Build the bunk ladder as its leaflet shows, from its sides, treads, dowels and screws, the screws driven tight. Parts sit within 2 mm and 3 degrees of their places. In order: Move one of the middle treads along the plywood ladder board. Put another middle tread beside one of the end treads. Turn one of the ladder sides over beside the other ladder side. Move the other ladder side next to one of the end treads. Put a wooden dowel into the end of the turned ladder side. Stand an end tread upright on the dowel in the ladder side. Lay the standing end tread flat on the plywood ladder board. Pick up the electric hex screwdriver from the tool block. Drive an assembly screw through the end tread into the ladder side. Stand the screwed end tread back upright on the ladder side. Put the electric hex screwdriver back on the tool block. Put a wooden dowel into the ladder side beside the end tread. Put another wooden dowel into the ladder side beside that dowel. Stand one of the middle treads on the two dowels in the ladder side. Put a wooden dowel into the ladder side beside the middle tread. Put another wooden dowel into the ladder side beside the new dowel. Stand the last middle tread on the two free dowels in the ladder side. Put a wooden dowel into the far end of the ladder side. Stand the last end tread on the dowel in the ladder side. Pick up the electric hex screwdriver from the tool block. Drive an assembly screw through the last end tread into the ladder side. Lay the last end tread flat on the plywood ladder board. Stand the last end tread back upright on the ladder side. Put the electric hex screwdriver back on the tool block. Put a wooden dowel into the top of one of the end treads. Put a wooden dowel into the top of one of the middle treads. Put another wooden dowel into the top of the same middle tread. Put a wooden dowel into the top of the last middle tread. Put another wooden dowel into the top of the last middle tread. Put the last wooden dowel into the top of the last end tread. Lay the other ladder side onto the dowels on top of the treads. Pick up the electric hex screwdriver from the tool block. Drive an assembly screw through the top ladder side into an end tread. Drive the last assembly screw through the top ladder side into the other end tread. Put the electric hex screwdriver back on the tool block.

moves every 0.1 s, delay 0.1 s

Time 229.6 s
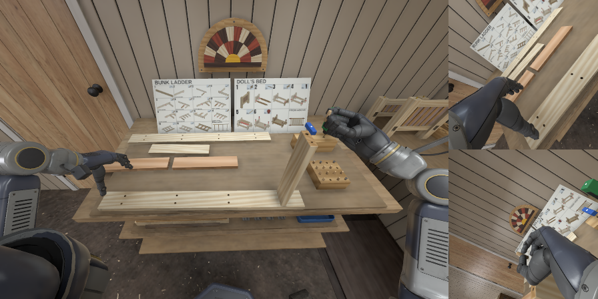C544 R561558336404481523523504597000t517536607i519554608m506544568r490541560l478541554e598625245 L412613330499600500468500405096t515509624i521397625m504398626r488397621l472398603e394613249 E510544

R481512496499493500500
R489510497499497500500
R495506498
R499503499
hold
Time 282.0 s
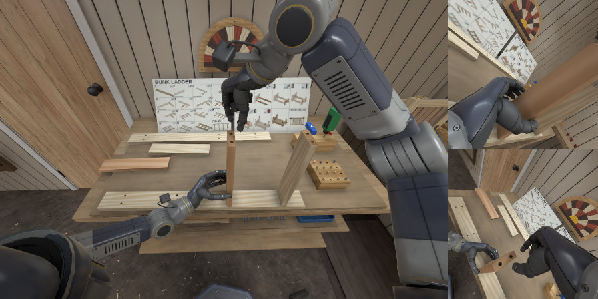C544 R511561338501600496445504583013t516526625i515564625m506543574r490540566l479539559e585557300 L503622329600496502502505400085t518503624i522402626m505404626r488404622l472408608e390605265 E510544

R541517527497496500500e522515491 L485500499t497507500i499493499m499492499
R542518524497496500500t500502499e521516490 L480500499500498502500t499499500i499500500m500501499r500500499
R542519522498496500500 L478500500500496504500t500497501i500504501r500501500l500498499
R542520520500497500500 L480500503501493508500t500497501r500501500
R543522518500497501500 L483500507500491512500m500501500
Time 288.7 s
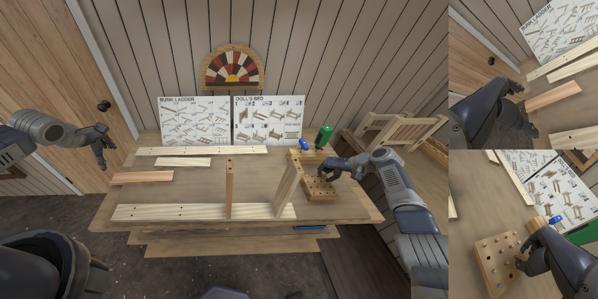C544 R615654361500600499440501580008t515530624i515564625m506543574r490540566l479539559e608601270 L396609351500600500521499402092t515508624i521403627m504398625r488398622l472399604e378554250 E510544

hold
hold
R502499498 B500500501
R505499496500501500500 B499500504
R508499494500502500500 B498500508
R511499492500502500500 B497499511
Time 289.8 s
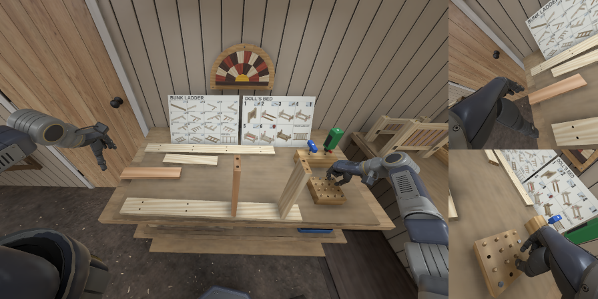C544 R625654355500600500446500584008t515530624i515564625m506543574r490540566l479539559e610603265 L396609351500600500521500402092t515508624i521403627m504398625r488398622l472399604e377554249 E510544

R521500485500504500500 B494499522
R521500485500504500500 B494499522
R519499484500504500500 B494499521
R518499485500504500500 L500499498 B495499520
R516499487500504500500 B495499519
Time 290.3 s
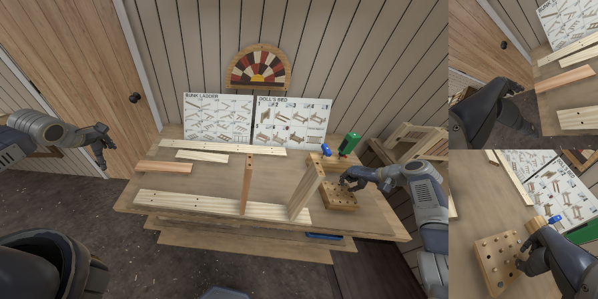C544 R636654348500600500453500588008t515530624i515564625m506543574r490540566l479539559e613603260 L396609351500600500521500402092t515508624i521403627m504398625r488398622l472399604e377554249 E510544

R514499488500503500500e505497493 B496500516
R511500490500503500500e505497494 B497500513
R509500492 B497500510
R505499495500501500500 B498499508
R503499496
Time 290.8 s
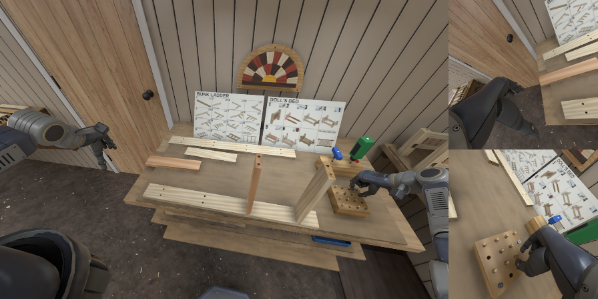C544 R642654343500600500458500591008t515530624i515564625m506543574r490540566l479539559e615603256 L397609351500600500521500402092t515508624i521403627m504398625r488398622l472399604e377554250 E510544

hold
hold
hold
hold
R499500499
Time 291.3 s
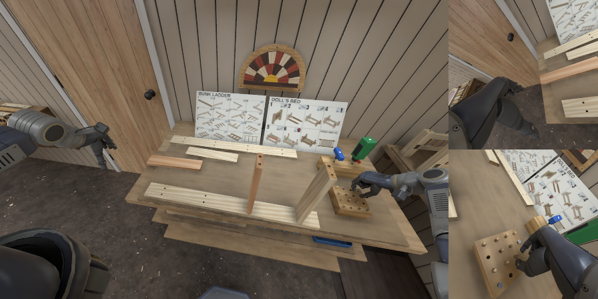C544 R642654342500600500458500591008t515530624i515564625m506543574r490540566l479539559e615603256 L397609351500600500521500402092t515508624i521403627m504398625r488398622l472399604e377554250 E510544

R499504500
R498509501
R499511500
R500511499
hold
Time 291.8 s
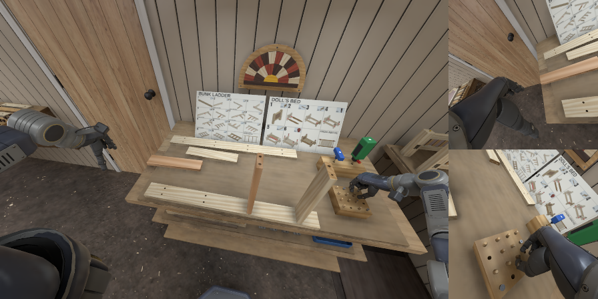C544 R642658343500600500458500591008t515530624i515564625m506543574r490540566l479539559e614604257 L397609351500600500521500402092t515508624i521403627m504398625r488398622l472399604e377554250 E510544

R499502499
hold
hold
Rt500503500i500497500
Rt500504500i501496500
hold
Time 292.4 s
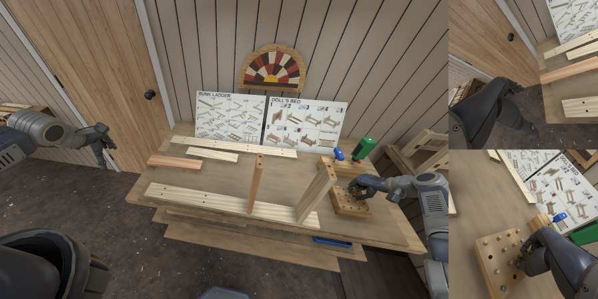C544 R642659343500600500458500591005t515532624i515562625m506543574r490540566l479539559e614604257 L397609351500600500521500402092t515508624i521403627m504398625r488398622l472399604e377554250 E510544

Rt500504500i501495500
Rt500504500i500496500
Ri500495500
Rt499504500i500495500
Rt499499500
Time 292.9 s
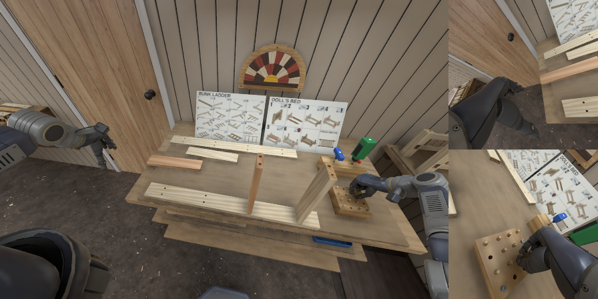C544 R642659343500600500458500591000t515537624i516557626m506543574r490540566l479539559e614604257 L397609351500600500521500402092t515508624i521403627m504398625r488398622l472399604e378554250 E510544

Rt500504499i501495498m500500499r500500499
Rt501507498i501493497m500500497r500500497l500500498
Rt501508497l501500497
Rt501509497i501493498m500500497r500500497
Rm500500497r500500497l501501497
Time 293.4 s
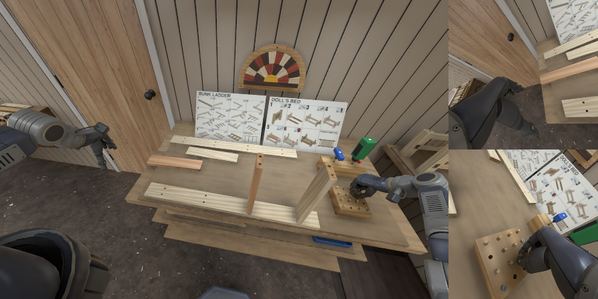C544 R642659343500600500458500591000t515537624i516556625m506544571r490540563l479539557e614604257 L397609351500600500521500402092t515508624i521403627m504398625r488398622l472399604e377554250 E510544

Rm500500497
Rm500500497r500500497l500500498
Rm500500497r500500497l500500498
R500499499
R500496499t502508498m500500497r499501498
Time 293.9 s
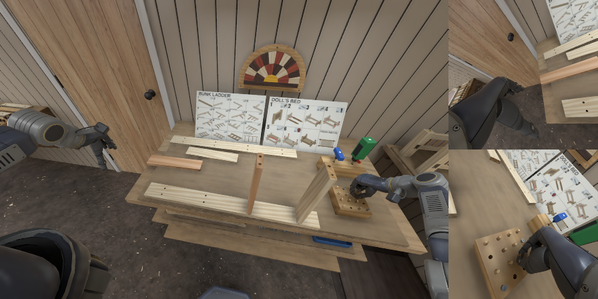C544 R642659343500600500458500591000t515537624i516556626m507544567r491540559l479540553e614604257 L397609351500600500521500402092t515508624i521403627m504398625r488398622l472399604e377554250 E510544

R500492499m500501498l500501499
R500486499
R500482499
R500477499m500500499r500502499l500501499
R499475497
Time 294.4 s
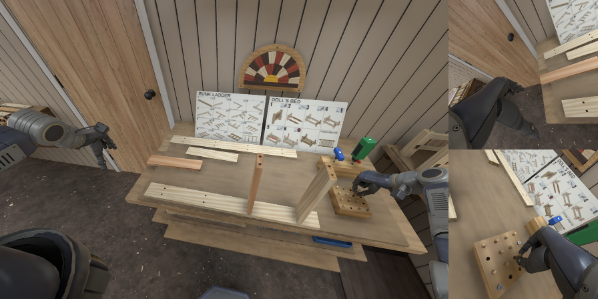C544 R642652343500600500458500591000t515538624i516556626m507545565r490541558l478541552e615603256 L396609351500600500521500402092t515508624i521403627m504398625r488398622l472399604e377554250 E510544

R497474490501499501500
R494476481502498502500
R491477468504498504500e503511468
R488478457505497505500e500515460
R486480452506496506500e495518460
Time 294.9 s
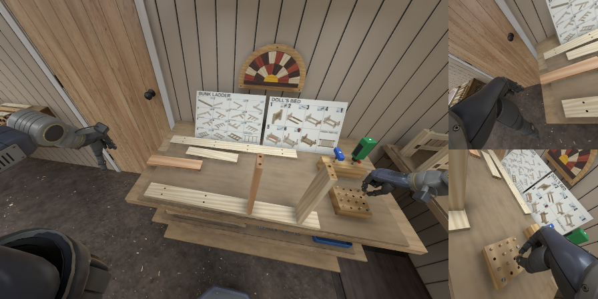C544 R638639330496600505455493589000t515538624i516556626m507545564r490542557l478542552e617607242 L397609351500600500521499402092t515508624i521403627m504398625r488398622l472399604e377554250 E510544

R484481452506496506500e490518463
R482482452504496506500
R479484453503496505500
R475486456502497504500
R471489458500498503500
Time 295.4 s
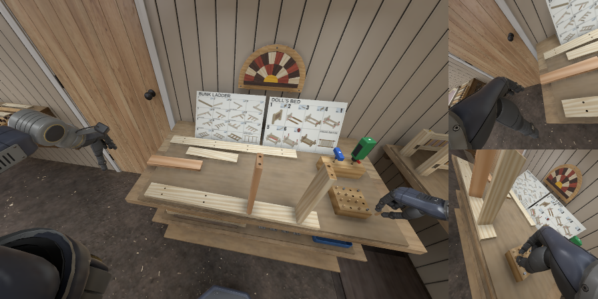C544 R627630306487598513451482585000t515538624i516556626m507545564r490542557l478542552e609617224 L397609351500600500521500402092t515508624i521403627m504398625r488398622l472399604e377554250 E510544

R466493462497498501500e480516477
R460498468495499499500e478516481
R454503476494500497500e474517487
R450507483492500495500e472517493
R448510490491501493500e473516499
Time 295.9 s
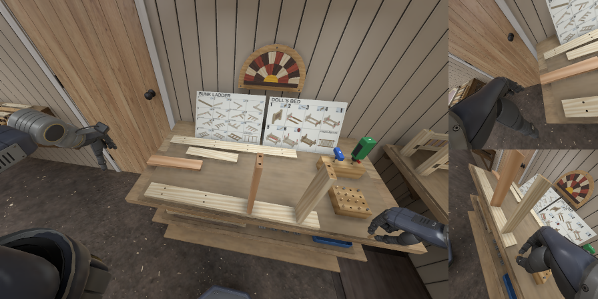C544 R605630290491600504450492586000t515538624i516556626m507545564r490542557l478542552e595626215 L397609351500600500521500402092t515508624i521403627m504398625r488398622l472399604e377554251 E510544

R447511495492501492500e474516503
R447511498493500493500e475515506
R447511500494500493500e477513508
R447511502494500492500e477511510
R446510502495500492500e479509511
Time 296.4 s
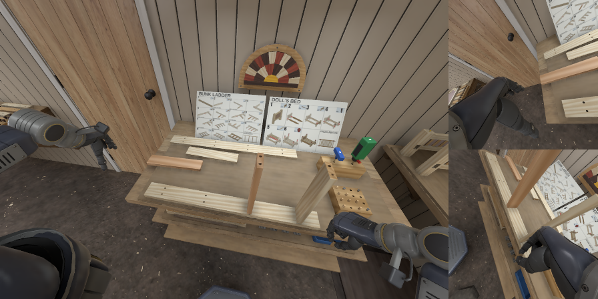C544 R577636289506599491451511586000t515538624i516556626m507545564r490542557l478542552e581634218 L397609351500600500521500402092t515508624i521403627m504398625r488398622l472399604e378554251 E510544

R447508503496500493500e485507511
R448507503497500494500e502501512
R449507503498499494500e507500518
R451507503499499494500e499503525
R454506504500499496500e491505528
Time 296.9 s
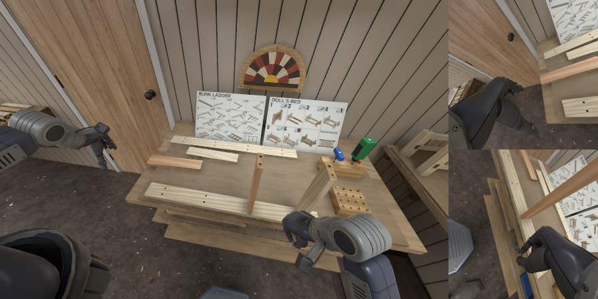C544 R549640291519597486452522585000t515538624i516556626m507545564r490542557l478542552e579636228 L397609351500600500521500402092t515508624i521403627m504398625r488398622l472399604e378554251 E510544

R457504504500498497500e497501531
R459504504500498497500e509494540
R458504505501498498500e515488551
R456504507502498499500e509484558
R452503509502498499500e493485555
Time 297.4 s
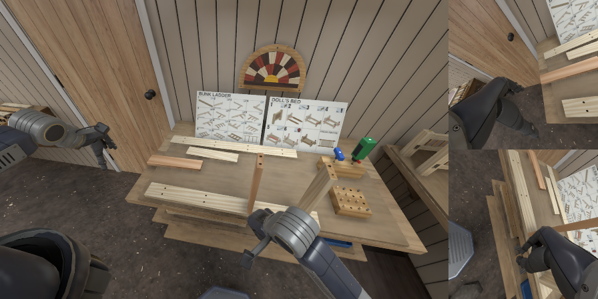C544 R526642294525596487451524584000t515538624i516556626m507545564r490542557l478542552e582632252 L397609351500600500521500402092t515508624i521403627m504398625r488398622l472399604e378554250 E510544

R449503511503498500500e478488547
R449504515503497501500e473490539
R452505518503497502500e474489533
R457505523504498504500e477489526
R461507528504499505500e481490521
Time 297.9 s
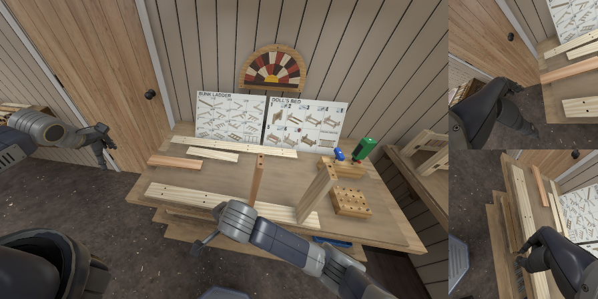C544 R499645304525597493448519583000t515538624i516556626m507545564r490542557l478542552e569625273 L397609351500600500521500402092t515508624i521403627m504398625r488398622l472399604e378554250 E510544

R466509534504500506500e482494513
R471510539504500507500e485496509
R478511543504501508500e491495508
R484512546503502509500
R490514548502502509500
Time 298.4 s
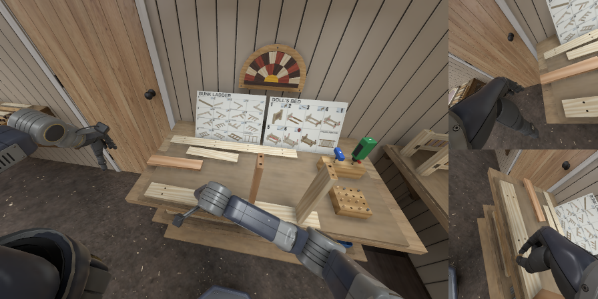C544 R484650326513599498448508585000t515538624i516556626m507545564r490542557l478542552e562621280 L397609351500600500521500402092t515508624i521403627m504398625r488398622l472399604e378554250 E510544

R494515548502502509500
R496516541502502508500
R498515532502502506500
R500512518501501504500
R501508507
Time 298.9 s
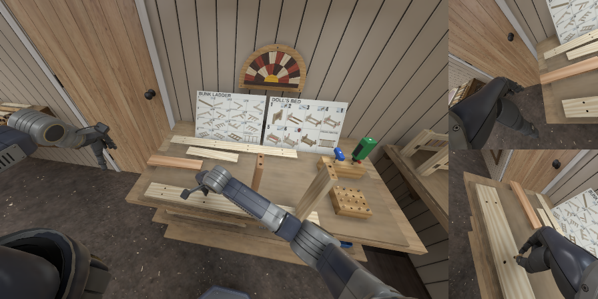C545 R480658346501600499450501587000t515538624i516556626m507545564r490542557l478542552e559619282 L397609351500600500521500402092t515508624i521403627m504398625r488398622l472399604e378554250 E510544

R502504501
hold
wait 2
R501500499
hold
hold
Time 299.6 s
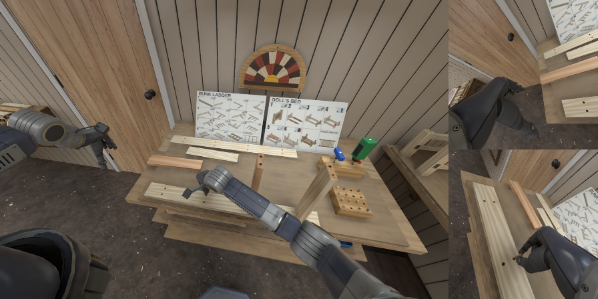C544 R480659347500600500450500587000t515538624i516556626m507545564r490542557l478542552e559620282 L397609351500600500521500402092t515508624i521403627m504398625r488398622l472399604e378554250 E510544

R502500499
hold
hold
hold
R502502498503500502500
R503504497506500503500
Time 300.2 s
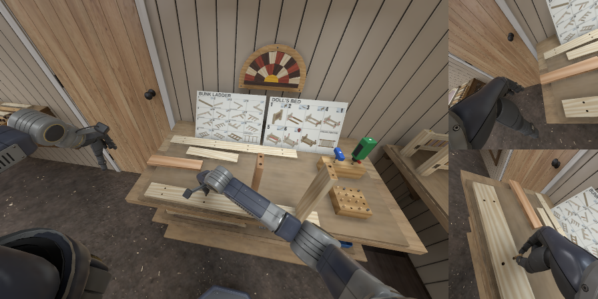C544 R481660347499600501450499587000t515538624i516556626m507545564r490542557l478542552e560620281 L397609351500600500521499402092t515508624i521403627m504398625r488398622l472399604e378554250 E510544

R503504497
R502503499
R500503500
R500504499
hold
